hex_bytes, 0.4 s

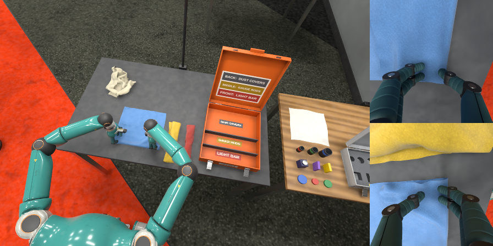R -131 1106 431, 0 100 -1, -17 -1 -99, 25, tips 0 -22 146, 12 20 147, -12 21 147. L -364 1105 463, 1 100 0, -16 0 -99, 26, tips 0 22 145, 12 -21 146, -12 -21 147. Base. Camera 1124, 4 89 46, 100 -5 0

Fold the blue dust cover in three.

80283F801800800800C9B8007EF80080080080080080080080283E806800800800CBF800800800800800800800800800800800800
